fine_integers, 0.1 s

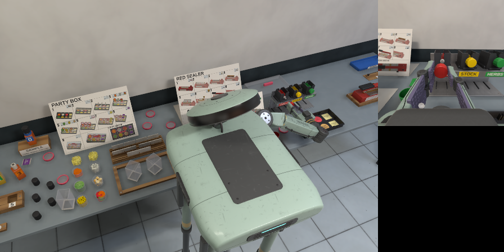R 491 -663 929, 100 0 -2, 0 -100 1, 29. Base. Camera -503 360 2107, 65 -25 -72, -35 -94 0
49057,-66321,92922,22427,57,21919,2852,0,0,0

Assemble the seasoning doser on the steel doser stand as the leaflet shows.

49869,-66758,92322,22253,17,22143,2607,-11,-17,0
